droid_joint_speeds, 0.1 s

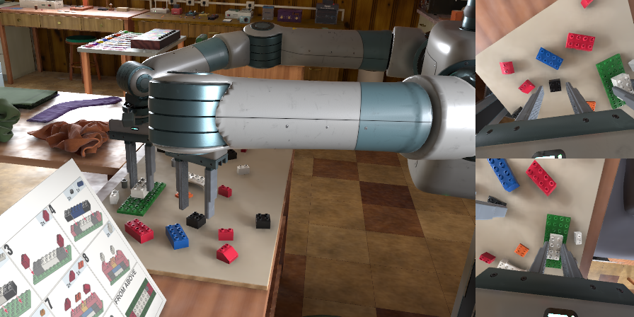R joints 91 -1 -102 53 -82 80 -40, 729 47 53, 0 0 -100, 100 7 0, 30. L joints 95 31 -104 108 90 -77 152, 564 117 56, 0 -1 -100, 96 -26 0, 58. Torso joints 630. Base. Camera 254 974 580, 23 -89 -41, -96 -26 3

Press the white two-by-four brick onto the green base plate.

[0.00, 0.00, 0.00, 0.00, 0.00, 0.00, 0.00, 1.00, 0.00, 0.00, 0.00, 0.00, 0.00, 0.00, 0.00, 0.55, 0.000, 0.000, 0.000, 0.00]
